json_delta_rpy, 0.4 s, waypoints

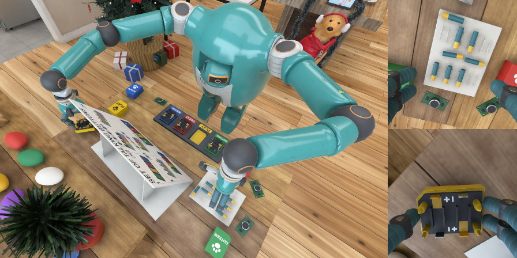R 624 -337 44, 0 0 -100, -76 64 0, 71, tips 0 -46 145, 12 42 146, -12 42 146. L 533 297 130, 0 0 -100, -98 -22 0, 86, tips 0 53 146, 12 -49 146, -12 -50 147. Base. Camera 741 319 711, -48 -32 -82, -60 80 4

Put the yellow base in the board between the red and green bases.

{"right": {"position": {"x": -90.9, "y": 19.7, "z": 52.3}, "rotation": {"roll": 0.1, "pitch": 0.2, "yaw": -24.1}, "grip": 0.44, "thumb": {"thumb_x": 0.0, "thumb_y": 14.6, "thumb_z": -0.9}, "index": {"index_x": 0.0, "index_y": -11.6, "index_z": -0.9}, "middle": {"middle_x": 0.0, "middle_y": -11.6, "middle_z": -0.9}}, "left": {"position": {"x": -0.2, "y": 0.0, "z": 0.2}, "grip": 0.47, "thumb": {"thumb_x": 0.0, "thumb_y": -11.1, "thumb_z": -5.0}, "index": {"index_x": 0.0, "index_y": 14.1, "index_z": -11.8}, "middle": {"middle_x": 0.0, "middle_y": 17.4, "middle_z": -14.7}}, "base": {"forward": -0.1, "left": 0.0, "turn_left": 0.0}}
